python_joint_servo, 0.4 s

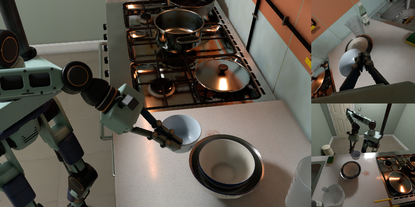R joints 66 70 92 129 63 -40 73, 590 96 1093, 71 36 -61, 31 -93 -19, 4. Torso joints 422. Camera 868 -337 1705, -44 58 -68, 79 61 0
arm.servo_j([1.151, 1.213, 1.597, 2.250, 1.101, -0.700, 1.277])
arm.gripper.move(0.004)
torso.move(0.422)

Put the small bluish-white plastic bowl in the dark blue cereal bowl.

arm.servo_j([0.859, 1.234, 1.536, 1.999, 1.015, -0.855, 1.439])
arm.gripper.move(0.000)
